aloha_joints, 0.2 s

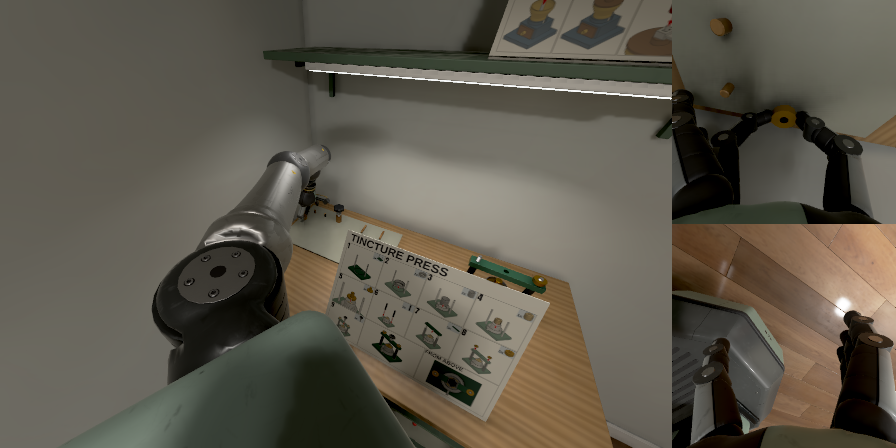R joints -22 18 -29 43 5 -15 147, 67 -350 376, 9 -13 -99, -43 -90 8, 126, tips 0 -75 145, 23 74 147, 0 74 147, -23 74 147. L joints 87 61 -130 27 -69 24 103, 395 802 881, -13 16 -98, -77 -64 0, 24, tips 0 22 144, 23 -97 133, 0 -20 146, -23 -97 134. Torso joints 764. Base. Head 58 41. Camera 98 74 1499, 41 64 -65, 84 -54 0
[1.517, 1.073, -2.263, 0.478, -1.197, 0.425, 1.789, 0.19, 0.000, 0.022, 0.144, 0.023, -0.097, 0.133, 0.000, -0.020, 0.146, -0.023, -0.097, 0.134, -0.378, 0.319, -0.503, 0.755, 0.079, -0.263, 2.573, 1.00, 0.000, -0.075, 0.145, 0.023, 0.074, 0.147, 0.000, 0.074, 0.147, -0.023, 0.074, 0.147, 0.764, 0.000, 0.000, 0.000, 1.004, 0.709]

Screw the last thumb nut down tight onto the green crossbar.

[1.593, 1.111, -2.249, 0.546, -1.233, 0.341, 1.751, 0.07, 0.000, 0.014, 0.142, 0.023, -0.091, 0.138, 0.000, -0.007, 0.142, -0.023, -0.091, 0.139, -0.378, 0.319, -0.503, 0.754, 0.079, -0.261, 2.574, 1.00, 0.000, -0.075, 0.145, 0.023, 0.074, 0.147, 0.000, 0.074, 0.147, -0.023, 0.074, 0.147, 0.764, 0.000, 0.000, 0.000, 1.002, 0.709]
